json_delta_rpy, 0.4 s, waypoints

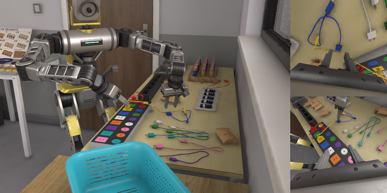R 511 -33 898, -19 71 -68, 97 26 0, 60. L 474 250 810, -32 7 -94, -23 -97 0, 37. Base. Camera 1517 -502 1320, -81 47 -34, 50 86 0

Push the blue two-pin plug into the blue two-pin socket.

{"left": {"position": {"x": -13.7, "y": 3.7, "z": -43.5}, "rotation": {"roll": 2.7, "pitch": 10.6, "yaw": 0.3}}, "base": {"forward": 0.1, "left": 0.0, "turn_left": 0.0}}
